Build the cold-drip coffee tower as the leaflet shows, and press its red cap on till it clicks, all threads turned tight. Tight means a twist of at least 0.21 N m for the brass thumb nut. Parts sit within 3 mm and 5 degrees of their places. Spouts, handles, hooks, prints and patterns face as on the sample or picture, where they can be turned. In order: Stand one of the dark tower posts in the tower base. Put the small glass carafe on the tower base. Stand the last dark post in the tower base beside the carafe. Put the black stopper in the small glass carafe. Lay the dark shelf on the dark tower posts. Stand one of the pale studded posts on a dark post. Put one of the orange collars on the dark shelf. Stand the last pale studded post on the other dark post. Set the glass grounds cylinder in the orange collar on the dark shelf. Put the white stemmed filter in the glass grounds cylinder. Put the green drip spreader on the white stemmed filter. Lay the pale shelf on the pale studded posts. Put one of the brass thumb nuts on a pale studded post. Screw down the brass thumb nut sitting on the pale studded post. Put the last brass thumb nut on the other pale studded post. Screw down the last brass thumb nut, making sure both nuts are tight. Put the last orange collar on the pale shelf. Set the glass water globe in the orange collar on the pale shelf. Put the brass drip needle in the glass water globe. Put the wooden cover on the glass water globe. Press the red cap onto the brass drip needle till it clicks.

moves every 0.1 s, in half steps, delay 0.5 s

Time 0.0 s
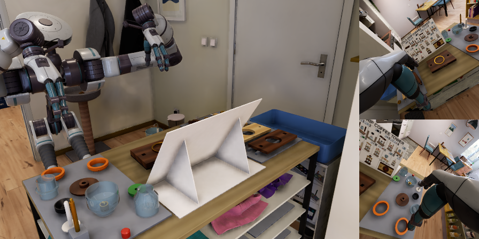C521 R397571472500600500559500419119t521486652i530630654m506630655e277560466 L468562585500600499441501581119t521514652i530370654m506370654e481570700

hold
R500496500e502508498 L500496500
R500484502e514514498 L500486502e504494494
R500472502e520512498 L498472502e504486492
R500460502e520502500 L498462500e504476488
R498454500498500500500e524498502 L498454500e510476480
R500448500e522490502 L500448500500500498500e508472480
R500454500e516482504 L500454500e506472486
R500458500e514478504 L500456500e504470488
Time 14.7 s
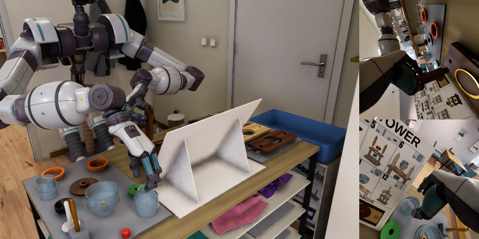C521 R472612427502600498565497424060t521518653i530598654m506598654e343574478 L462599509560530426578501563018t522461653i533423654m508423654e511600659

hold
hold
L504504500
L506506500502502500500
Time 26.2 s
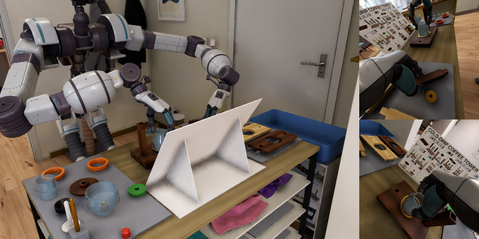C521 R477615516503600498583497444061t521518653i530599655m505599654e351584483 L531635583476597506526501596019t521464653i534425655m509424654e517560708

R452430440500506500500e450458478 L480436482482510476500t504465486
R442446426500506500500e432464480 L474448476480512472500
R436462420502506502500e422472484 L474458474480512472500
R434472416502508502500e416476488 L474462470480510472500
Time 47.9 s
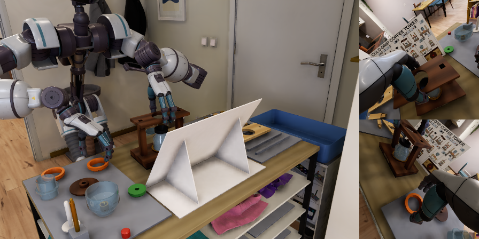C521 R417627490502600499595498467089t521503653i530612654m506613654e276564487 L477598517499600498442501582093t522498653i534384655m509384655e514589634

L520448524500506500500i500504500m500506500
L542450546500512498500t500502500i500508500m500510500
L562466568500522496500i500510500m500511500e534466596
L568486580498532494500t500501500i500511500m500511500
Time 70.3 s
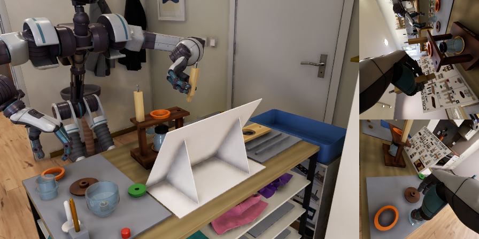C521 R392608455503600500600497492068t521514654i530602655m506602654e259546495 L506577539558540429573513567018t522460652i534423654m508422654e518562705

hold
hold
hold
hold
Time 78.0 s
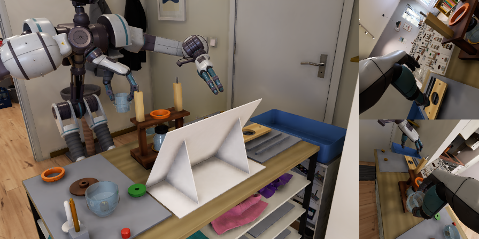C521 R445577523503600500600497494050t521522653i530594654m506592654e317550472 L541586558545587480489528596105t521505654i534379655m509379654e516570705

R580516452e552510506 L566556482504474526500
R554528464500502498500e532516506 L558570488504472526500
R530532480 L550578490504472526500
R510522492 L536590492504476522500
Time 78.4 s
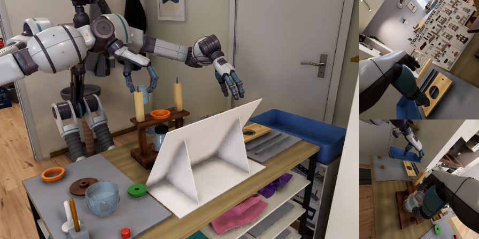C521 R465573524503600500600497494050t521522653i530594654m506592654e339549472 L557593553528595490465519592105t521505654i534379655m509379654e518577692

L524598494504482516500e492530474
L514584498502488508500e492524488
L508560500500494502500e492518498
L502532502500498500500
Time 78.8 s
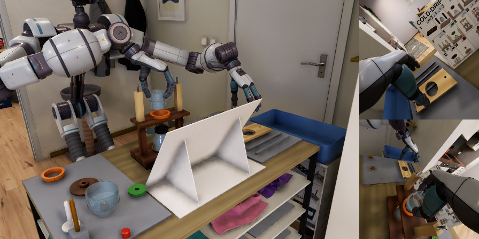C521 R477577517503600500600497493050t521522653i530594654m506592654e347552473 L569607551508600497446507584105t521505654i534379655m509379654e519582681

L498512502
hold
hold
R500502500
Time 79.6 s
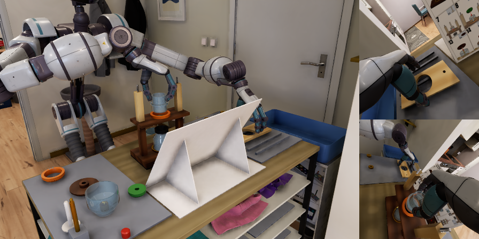C521 R477579516504600500600496493050t521522653i530594654m506592654e347552473 L572625550500600499437500578105t521505654i534379655m509379654e517588678

R500510500
R500510500
R500510500
R500508500
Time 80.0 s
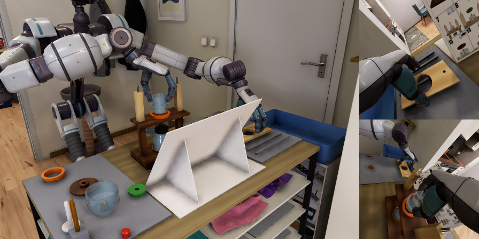C521 R478580516504600500600496493050t521522653i530594654m506592654e347553473 L572625550500600499437500578105t521505654i534379655m509379654e517588678

R500510502
R500510500
R498510500498500500500
R498510500
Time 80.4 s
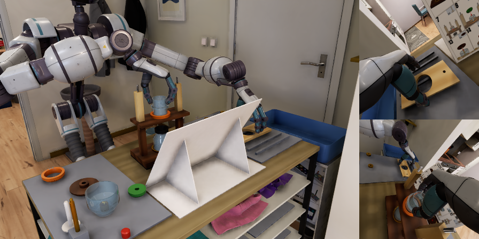C521 R478582516504600500600496493050t521522653i530594654m506592654e346554473 L572625550500600499437500578105t521505654i534379655m509379654e517588678

R500512500
R500512500
R500512500
R500512500
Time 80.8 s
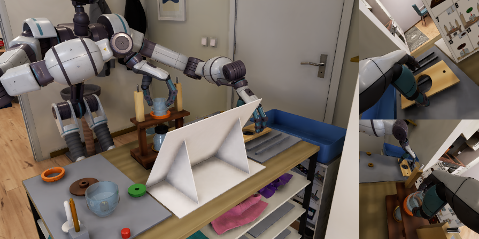C521 R478584516504600500600496493050t521522653i530594654m506592654e346556473 L572625550500600499437500578105t521505654i534379655m509379654e517588678

R500510500
R500510502
hold
hold
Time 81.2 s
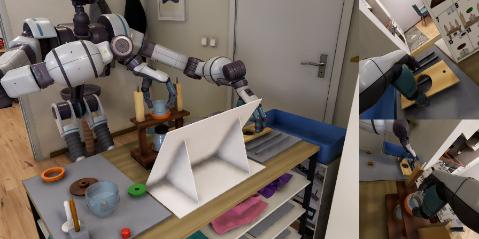C521 R478586516504600499600496493050t521522653i530594654m506592654e346557474 L572625550500600499437500578105t521505654i534379655m509379654e517588678

R500500500
hold
hold
hold
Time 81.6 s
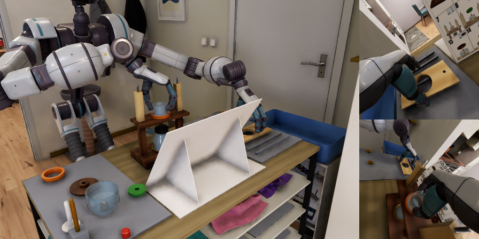C521 R478588516504600499600496493050t521522653i529594654m505592654e346558474 L572625550500600499437500578105t521505654i534379655m509379654e517588678

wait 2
R500500500500498500500t500509499i500494499m500498500
R500500500500496500500t500501500i500499500m500499500
Rt500499500i500501500m500501500
hold
Rt500499500i500501500m500501500
R500498500i500501500m500501500
R500480500500502500500t500496500i500505500m500505500
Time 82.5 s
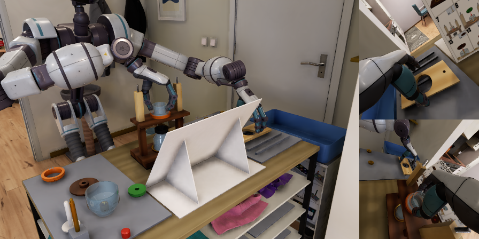C521 R478588516503600499600497495052t521522653i530594654m505593654e346558474 L572625550500600499437500578105t521505654i534379655m509379654e517588678

R496460502500504500500t500502500i500499500m500499500
R478444516t500507500i500494500m500494500
R454444534t500511500i500489500m500489500
R430458550t500512500i500489500m500489500e462476492
R412480560t500511500i500489500m500494500e450484494
R402496556502500502500t500503500i500495500m500496500e440492496
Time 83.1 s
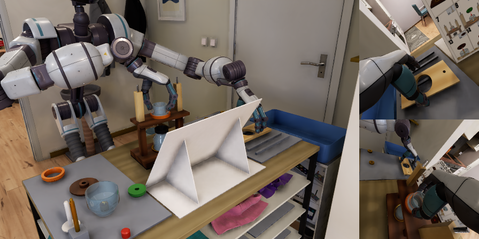C521 R478586516504600499600496494059t521518653i530598654m505597654e346556474 L572625550500600499437500578105t521505654i534379655m509379654e517588678

R402502542t500503500i500496500m500496500
R406512500t500502499m500499500
R414520456500500504500t501509498i500494499m501498500
R428526422t500501500i500499500m500499500
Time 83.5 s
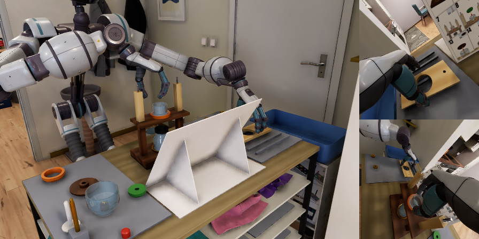C521 R467576524504600499600496493035t521530653i530586655m505585654e339552472 L572625550500600499437500578105t521505654i534379655m509379654e517588678

R446526406t500502500i500498500e392496516
R460526396t500497501i500502500
R470524392
R474526392i500502500
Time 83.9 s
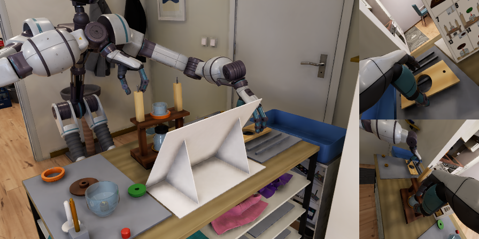C521 R447577528504600499600496493025t521535653i530580655m505581654e320552472 L572625550500600499437500578105t521505654i534379655m509379654e517588678

R478524390500500502500t500499500
R480524390
R482522390e474496508
R482524390e482494506
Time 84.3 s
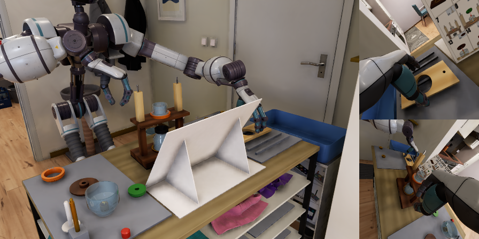C521 R437582511503600499600497493022t522537653i530578654m505580654e303552475 L572625550500600499437500578105t521505654i534379655m509379654e517588678

R484522390
R486522390
R484524390500500502500
R484526390
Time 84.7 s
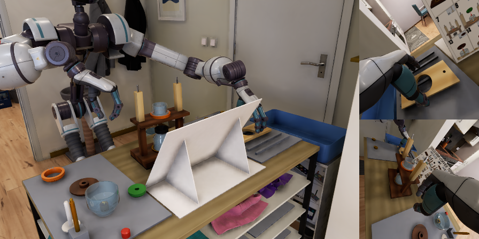C521 R432587488501600500600499493024t522536653i530580654m505580654e293553478 L572625550500600499437500578105t521505654i534379655m509379654e517588678

R486524390
R486524392e520504494
R484526392
R484528392
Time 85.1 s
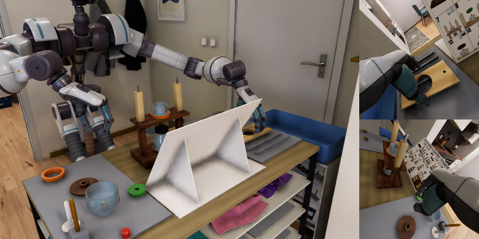C521 R428591465501600500600499493024t522536653i530580654m505580654e290553479 L572625550500600499437500578105t521505654i534379655m509379654e517588678

R486530392
R486532396498500502500
R486536404
R490536430e532508494
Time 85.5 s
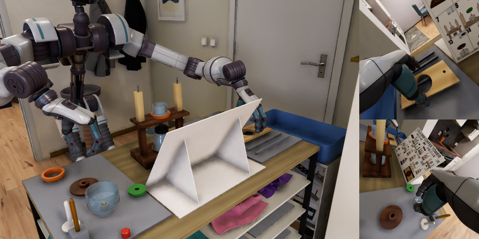C521 R424597439500600501600500494024t522536653i530580654m505580654e294555478 L572625550500600499437500578105t521505654i534379655m509379654e517588678

R496534458e522506496
R498520482
hold
hold
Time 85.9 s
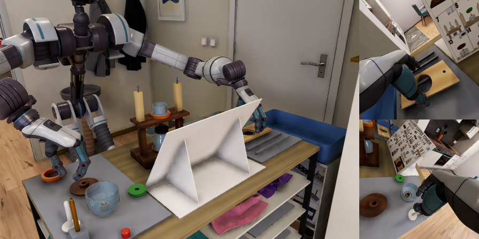C521 R421604417500600501600500494024t522536653i530580654m505580654e303558476 L572625550500600499437500578105t521505654i534379655m509379654e517588678

hold
R500520502
R500540502
R500550502
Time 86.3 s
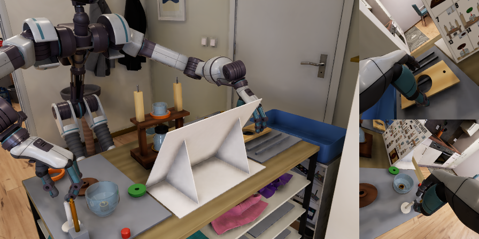C521 R420610409500600501600500494024t522536653i530580654m505580654e306559476 L572625550500600499437500578105t521505654i534379655m509379654e517588678

R500540500t500501500m500499500
R500524502t500504500i500496500m500496500
R500508502m500496500
R500502500t500504500i500496500m500496500
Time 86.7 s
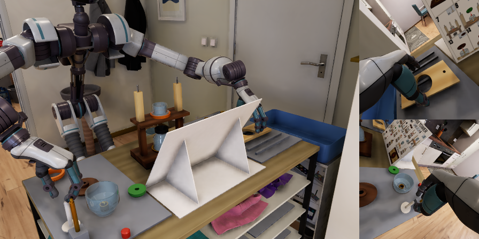C521 R420612409499600500600501494024t522536653i530580654m505580654e305561476 L572625550500600499437500578105t521505654i534379655m509379654e517588678

Rt500504500i500496500m500496500
Ri500496500m500496500
Rt500504500i500496500m500495500
Rt500504500i500496500m500495500
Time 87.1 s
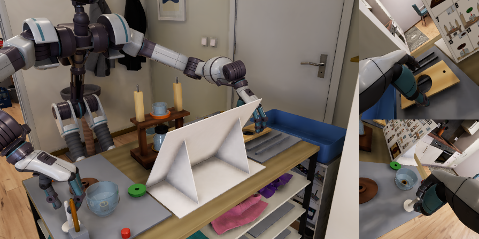C521 R420619409500600500600500494020t522538653i530578654m505578654e306563476 L572625550500600499437500578105t521505654i534379655m509379654e517588678

Ri500496500m500495500
Rt500499500i500501500m500495500
Rt500501500i500499500m501500500
Rt500505499i500496499m500501500
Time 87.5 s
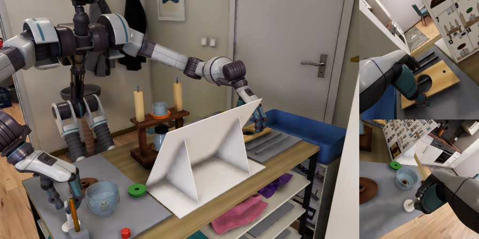C521 R420619409500600500600500494011t522542653i530573654m505573654e306563476 L572625550500600499437500578105t521505654i534379655m509379654e517588678

Rt501509498i500493498m500500499
Rt501510497i500493498m500498499
hold
Rt501509497i500492497m500498499
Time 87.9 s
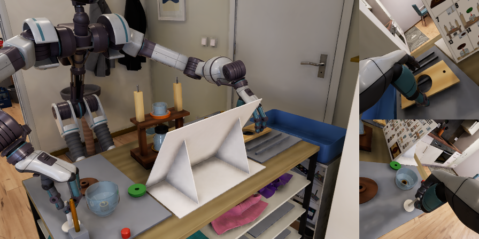C521 R420619409500600500600500494007t522543653i530572655m505567654e306563476 L572625550500600499437500578105t521505654i534379655m509379654e517588678

hold
hold
R500486500
R500466500
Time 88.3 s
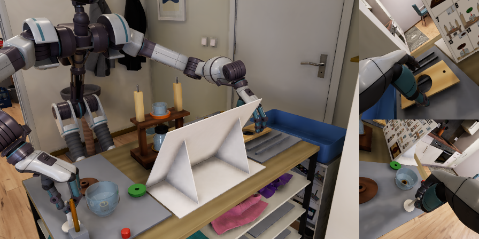C521 R420619409500600500600500494004t521545653i530572655m506567653e306563476 L572625550500600499437500578105t521505654i534379655m509379654e517588678

R502440500e498472494
R502420502e496464494
R504402506t503508498e498462494
R504396510e500462494
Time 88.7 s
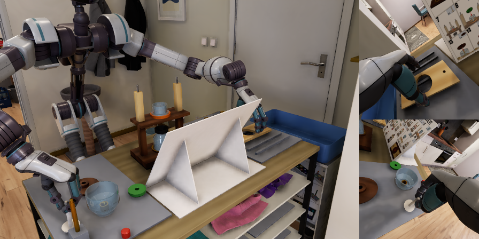C521 R420619409500600500600500494002t521546653i531571655m506565653e306563476 L572625550500600499437500578105t521505654i534379655m509379654e517588678

R508390514e502462494
R510392520e504462494
R516392526e508464494
R518394532e510462494
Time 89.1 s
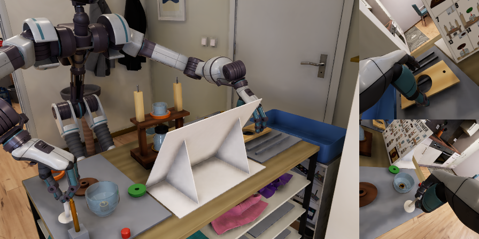C521 R420606409500600500600500494002t520546653i531571655m506565653e305557475 L572625550500600499437500578105t521505654i534379655m509379654e517588678

R522400540t504508498e512464494
R526404548e514462494
R532410556
R536414562
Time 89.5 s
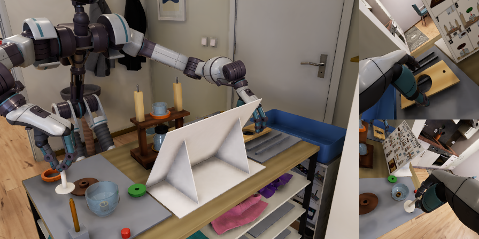C521 R421586412500600500600500494002t520546653i531571655m506565653e305551474 L572625550500600499437500578105t521505654i534379655m509379654e517588678

R538424570
R540432574
R544440580e524474496
R548448586502500498500e526474496
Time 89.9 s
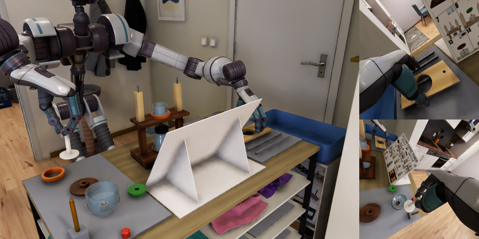C521 R426565420500600500600500494002t521546653i531571655m506565653e307543473 L572625550500600499437500578105t521505654i534379655m509379654e517588678

R548456590e528478496
R550462592e534480496
R550470592500500500500e538482496
R552474594e536482498
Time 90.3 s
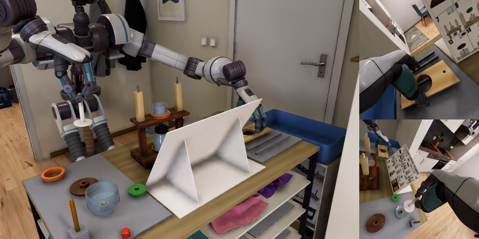C521 R435546437500600500600500494002t521546653i531571655m506565653e313536472 L572625550500600499437500578105t521505654i534379655m509379654e517588678

R552482596t504509497i499491497
R552482596
R554492596
R554494596502500498500e550488500
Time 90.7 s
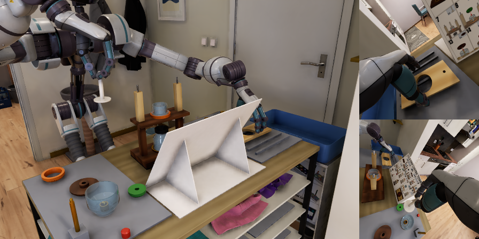C521 R445537456500600500600500493002t521546653i531571655m506565653e320532471 L572625550500600499437500578105t521505654i534379655m509379654e517588678

R554504598e552486502
R552512596
R550524594
R548540590
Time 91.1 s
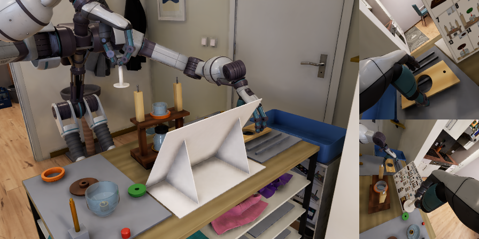C521 R456534476500600500600500493002t522546653i530572655m506565653e330529471 L572625550500600500437500578105t521505654i534379655m509379654e517588678

R544558578
R536574566e536522504
R524588548
R514592530500502498500
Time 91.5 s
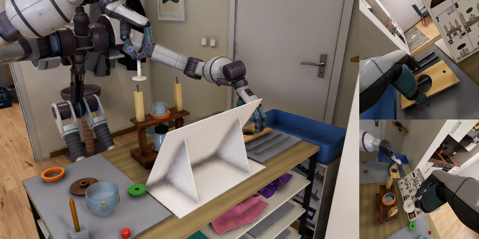C521 R467535497501600500600499493003t522546653i530572655m506565653e341527472 L572625550500600499437500578105t521505654i534379655m509379654e517588678

R508580514
R502556506
R500528502
hold
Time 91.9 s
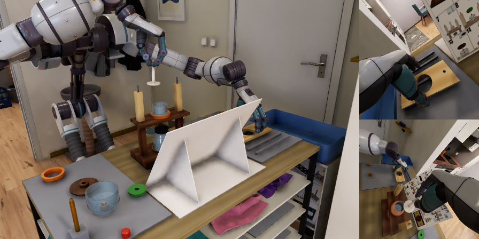C521 R475546511500600501600500493003t522546653i530572655m506565653e348531472 L572625550500600499437500578105t521505654i534379655m509379654e517588678

Rt503508498
hold
R500500498
R500504498500500498500
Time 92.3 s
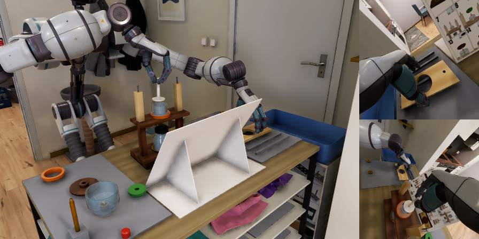C521 R478563515501600500600499492003t522546653i530572655m506565653e349540472 L572625550500600499437500578105t521505654i534379655m509379654e517588678

R500508498500500494500
R498508498502500494500
R496508498502500494500
R498510498
